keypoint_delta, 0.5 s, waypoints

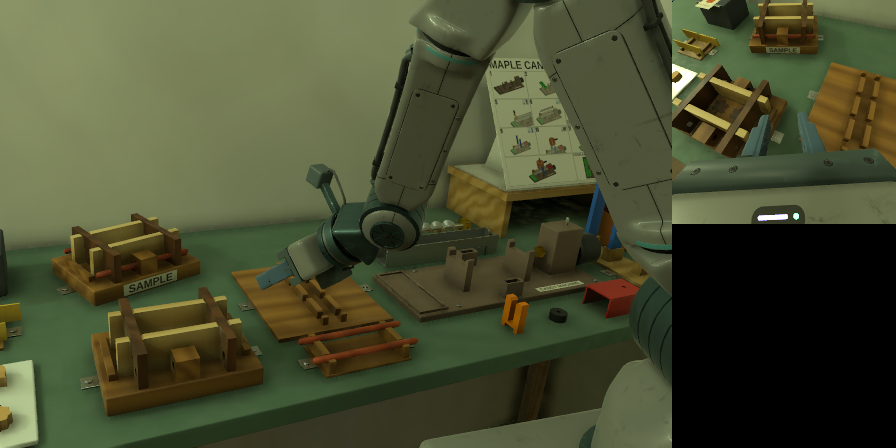R -53 390 793, -63 63 46, 58 -1 81, 34. Base. Camera 1377, 3 36 93, 100 -8 0

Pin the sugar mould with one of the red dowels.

R604497584498504389439504409 B500500500
